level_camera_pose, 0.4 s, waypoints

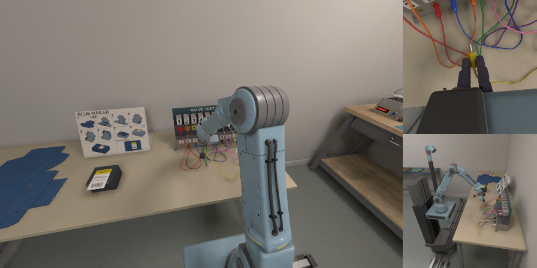R 7 522 574, -7 90 43, 99 1 15, 11. Base. Camera 672, 0 61 79, 100 0 0
R502630393493590543599501515011 B500500500

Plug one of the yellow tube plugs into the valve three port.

R492628417492590544599500516000
